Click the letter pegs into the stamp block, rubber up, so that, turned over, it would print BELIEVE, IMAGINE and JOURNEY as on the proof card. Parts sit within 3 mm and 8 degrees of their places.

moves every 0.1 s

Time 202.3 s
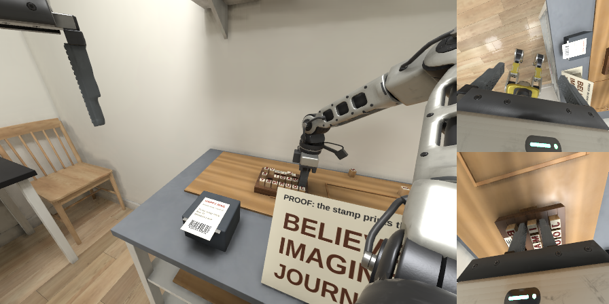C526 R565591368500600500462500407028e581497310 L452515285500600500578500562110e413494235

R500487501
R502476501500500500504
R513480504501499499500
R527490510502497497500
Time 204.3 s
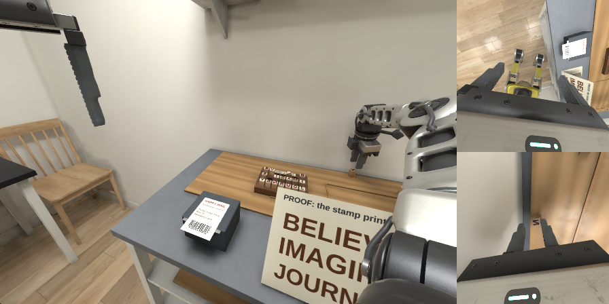C526 R628585393519596518489520403032e591523317 L452515285500600500578500562110e413494235

R499516501
R499520500500499500500
R500518500
R500512500
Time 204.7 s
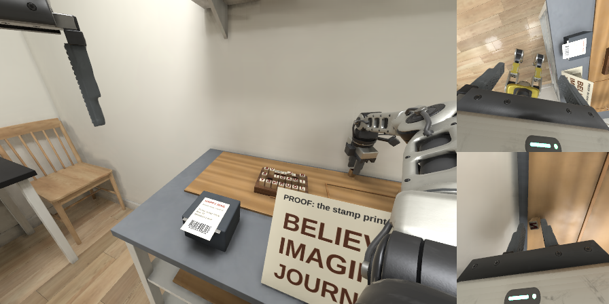C526 R627592393519596518490521403032e591526317 L452515285500600500578500562110e413494235

R500506500500500500477
hold
R500502500
hold
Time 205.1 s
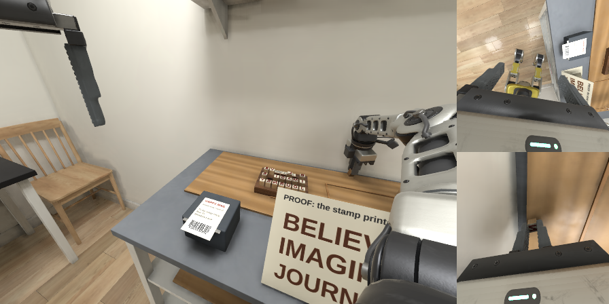C526 R627593394519596518490521403017e591526318 L452515285500600500578500562110e413494235

R500499500
R501490500
R498479499
R486471495
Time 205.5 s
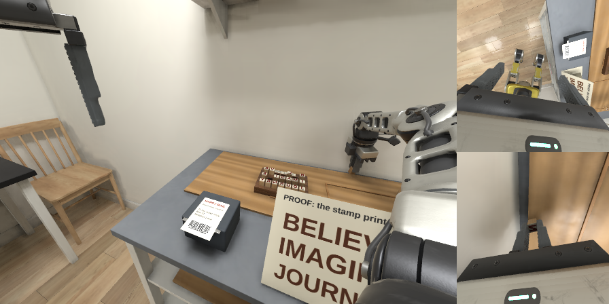C526 R627589393519596518490521403017e591524317 L452515285500600500578500562110e413494235

R474468489499500500500
R461475483497500500500
R447487477496500500500
R439495476495501501500
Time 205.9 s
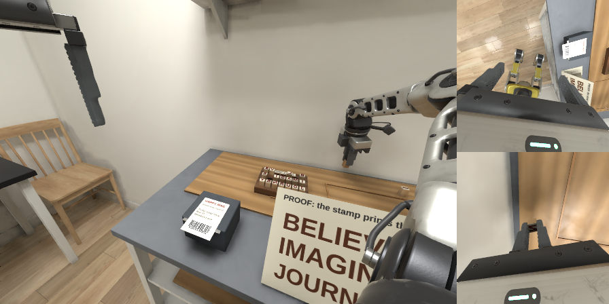C526 R611579387520597516490518402017e589506310 L452515285500600500578500562110e413494235

R438496480495502501500
R440498485495503501500
R440499489496506501500
R441500491496507502500
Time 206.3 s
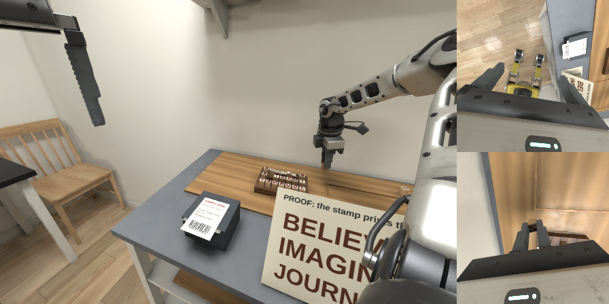C526 R586578380520598509484512402017e580495309 L452515285500600500578500562110e413494235

R441501491496508502500
R442503492495508502500e478497512
R442503494496508501500e483504515
R445503500496507502500e486510518
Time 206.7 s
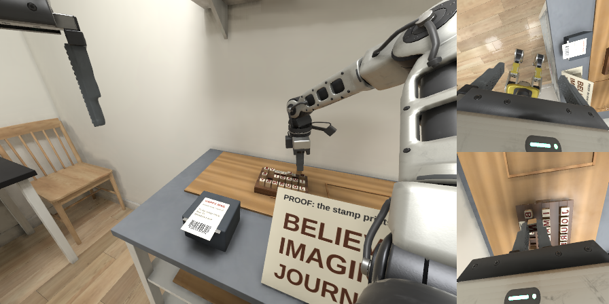C526 R561579376519598501473506404017e570493314 L452515285500600500578500562110e413494235

R448503504496507502500e480512520
R455502506497507502500e476510518
R465500506498506501500e480508514
R479501504e491508509
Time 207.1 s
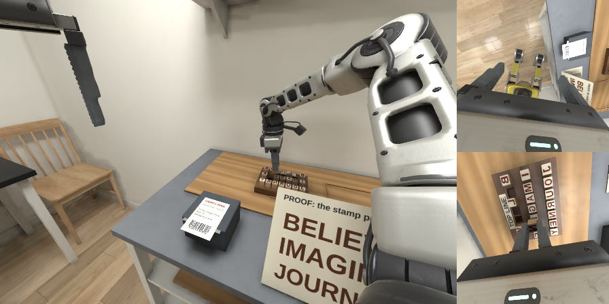C526 R541579378517598494463501407017e561498321 L452515285500600500578500562110e413494235

R492504502499501501500e500507505
R499504501e503505502
hold
hold
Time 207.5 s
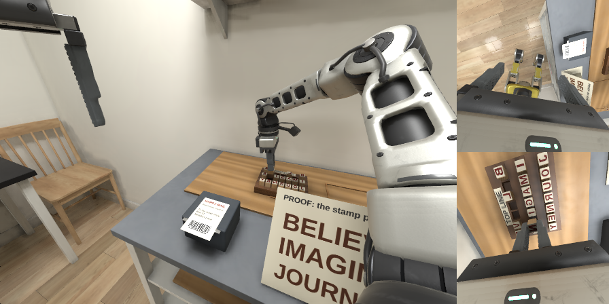C526 R539581379516598493462500407017e561500323 L452515285500600500578500562110e413494235

hold
R500506500
R500512500
R500514500
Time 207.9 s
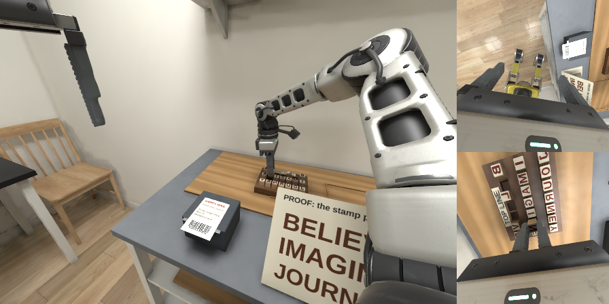C526 R539584379516598493462500407017e561501324 L452515285500600500578500562110e413494235

R500512500
R500510500
R500509500
R500509500
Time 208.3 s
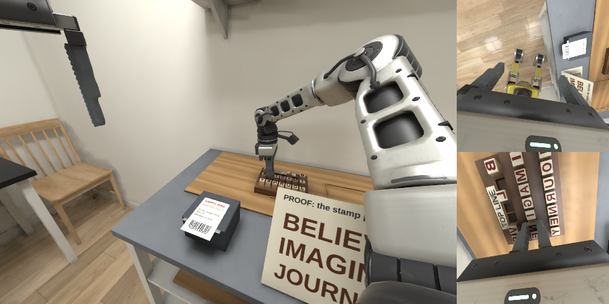C526 R539588379516598493462499407017e560502325 L452515285500600500578500562110e413494235

R500510500
R500510501
R500509501
hold
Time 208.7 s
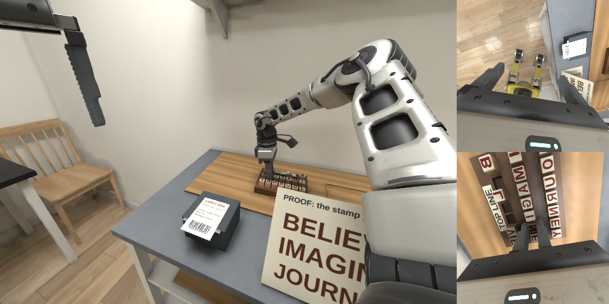C526 R539590379516598493462500407017e560503326 L452515285500600500578500562110e413494235

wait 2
R500502500
R500500500500500500515
R500499500500500500511
hold
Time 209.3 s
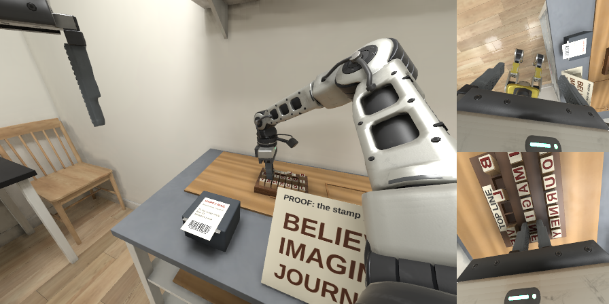C526 R539590379516598493462499407017e560503326 L452515285500600500578500562110e413494235

hold
hold
hold
R500498500
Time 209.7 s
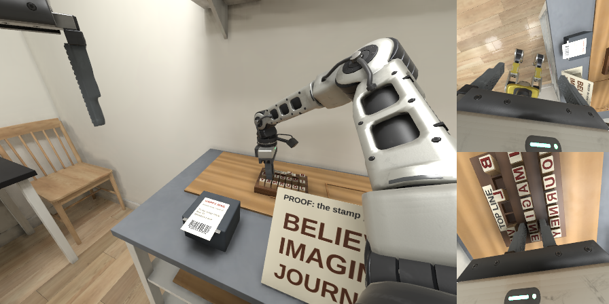C526 R539590379516598493462500407028e560503326 L452515285500600500578500562110e413494235

R500487500
R502477500500499500504
R513481499500495500500
R527492496500489500500
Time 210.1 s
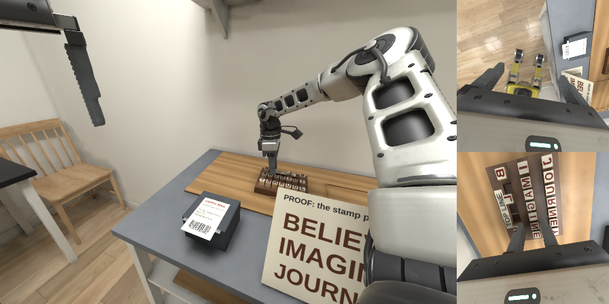C526 R543583378516598494467500406032e562500323 L452515285500600500578500562110e413494235

R543497494500483500500
R552496493500479500500
R556497492500477500500
R558498492500476500500
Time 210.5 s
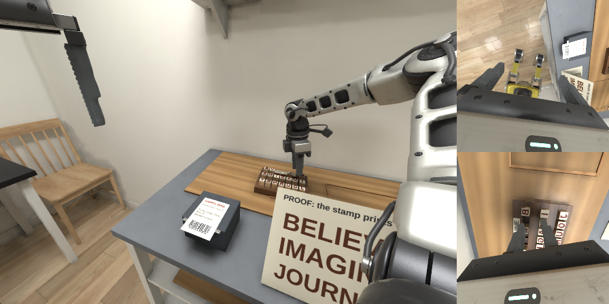C526 R565582375517599500498500400032e579501315 L452515285500600500578500562110e413494235

R558498492500476499500
R558498492500476499500
R558498492500477499500
R558499492500477499500
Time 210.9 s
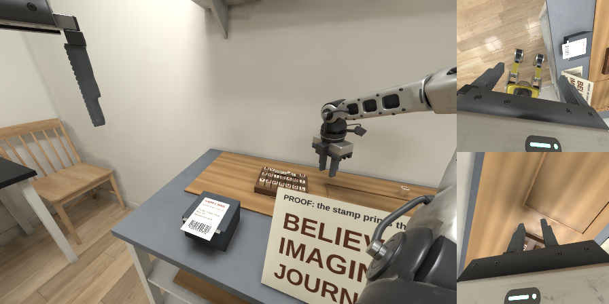C526 R590581372516599506532500405032e593503303 L452515285500600500578500562110e413494235

R558500492500477499500
R558500492500476499500
R558501492500476500500
R558502492500476500500
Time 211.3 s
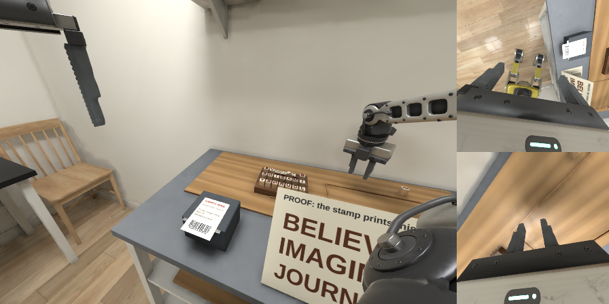C526 R614581368513599511563501422032e601506294 L452515285500600500578500562110e413494235

R558503492500476499500
R557503492500476499500
R557503492500476499500
R556503492500477499500
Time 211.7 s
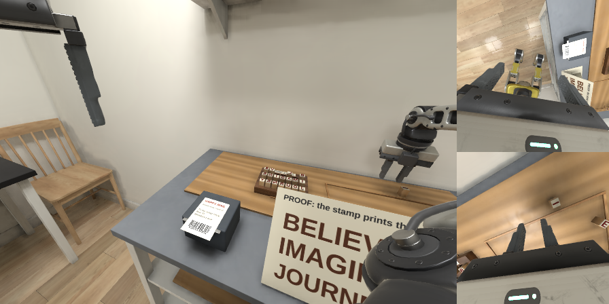C526 R639583365508598515586501449032e606514291 L452515285500600500578500562110e413494235

R547503493500481499500
R534503495500485499500
R519503498499492499500
R506504500
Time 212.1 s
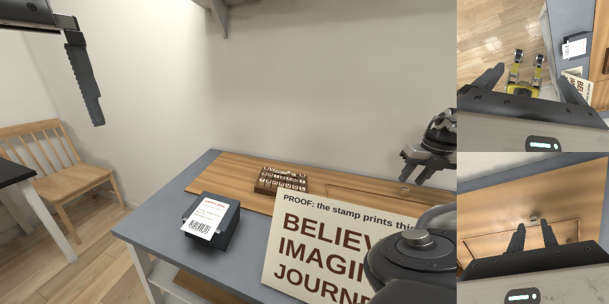C526 R651584363506599516593500464032e607523295 L452515285500600500578500562110e413494235

hold
R500501500500500500500
hold
hold
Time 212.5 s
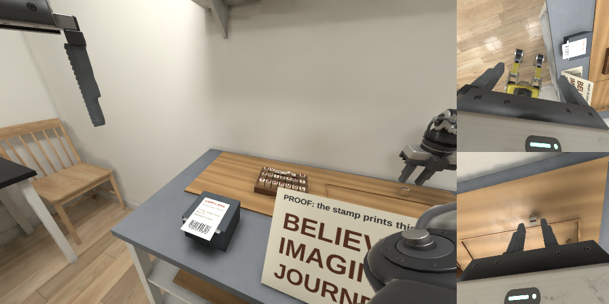C526 R652585363506599516593500464032e607524296 L452515285500600500578500562110e413494235

R500509500
R500517500
R499520501
R500517501
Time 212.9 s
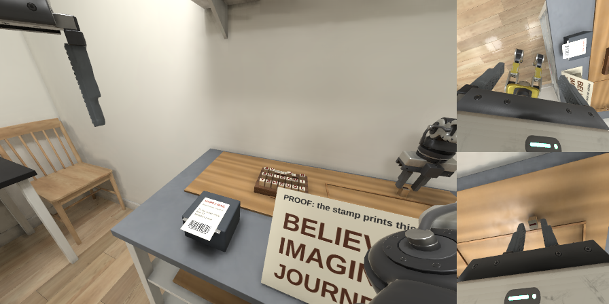C526 R651591363506599516593500464032e607526296 L452515285500600500578500562110e413494235

R500512500
R500506500500500500477
hold
hold
hold
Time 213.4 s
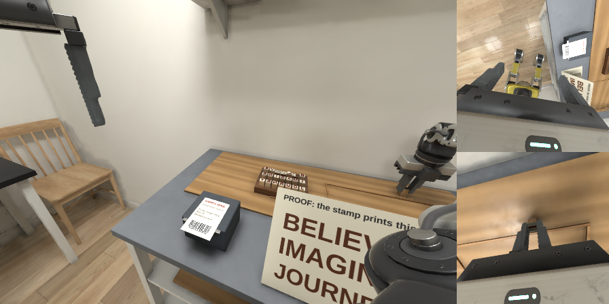C526 R651594363506599516593500464017e607527297 L452515285500600500578500562110e413494235

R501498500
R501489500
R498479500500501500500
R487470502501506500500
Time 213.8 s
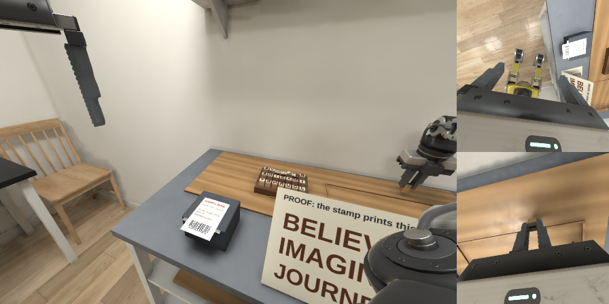C526 R651588363506599516593500463017e607525296 L452515285500600500578500562110e413494235

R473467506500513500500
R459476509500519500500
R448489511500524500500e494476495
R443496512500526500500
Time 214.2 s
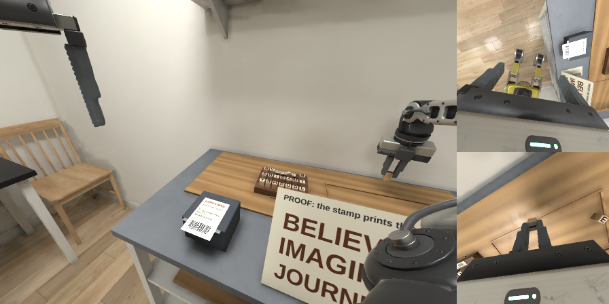C526 R632579367512598513578499437017e605514292 L452515285500600500578500562110e413494235

R443497513500527501500
R443499512500527501500
R443499512500527501500
R443499512500526501500
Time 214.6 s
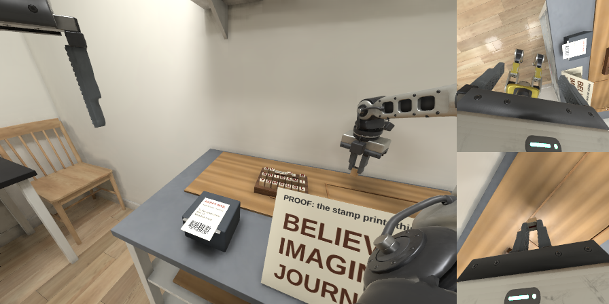C526 R608578373516598508548499412017e599507297 L452515285500600500578500562110e413494235

R443500513500526501500
R443502512500527500500
R444502512501527500500
R444502513501527501500
